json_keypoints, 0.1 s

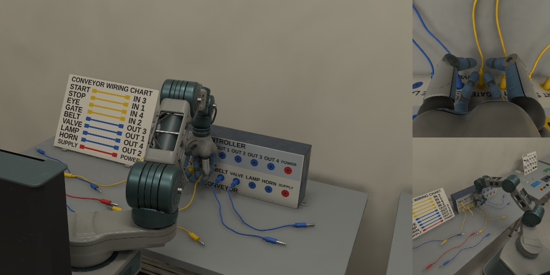R 632 -61 862, 1 -1 -100, 73 68 0, 27, tips 0 -26 158, 26 0 157, 0 19 160, -19 0 160. Base. Camera -749 -604 1625, 86 33 -38, 37 -93 5
{"arm": {"points": [631.6, -60.0, 981.9, 615.3, -76.8, 861.9, 649.2, -45.0, 861.9], "thumb": [0.0, -26.3, 157.6], "index": [26.3, 0.0, 157.3], "middle": [0.0, 19.3, 159.5], "ring": [-19.2, 0.0, 159.6]}, "base": [0.0, 0.0, 0.000]}

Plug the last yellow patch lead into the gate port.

{"arm": {"points": [630.7, -60.0, 981.8, 615.1, -77.2, 861.7, 649.7, -44.6, 862.0], "thumb": [0.0, -27.3, 157.6], "index": [27.3, 0.0, 157.4], "middle": [0.0, 20.3, 159.5], "ring": [-20.2, 0.0, 159.6]}}
